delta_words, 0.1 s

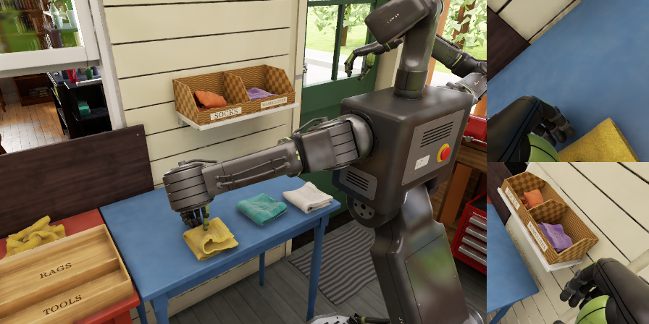R 417 299 1268, -24 97 8, -90 -25 36, 25, tips 15 27 125, 21 66 125, 4 67 125, -13 67 121, -28 69 109. L -154 706 901, 8 99 -13, 60 -15 -79, 32, tips 15 -23 124, 21 -70 126, 4 -70 126, -12 -71 121, -27 -73 110. Base. Camera 1536, -1 46 89, 100 2 0

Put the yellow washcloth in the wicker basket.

R tipaway 0t500499500i500500500m500500500l500500500 L down 1 away 1 open 1t500500500i500500500m500500500r500500500l500500500 B500500500
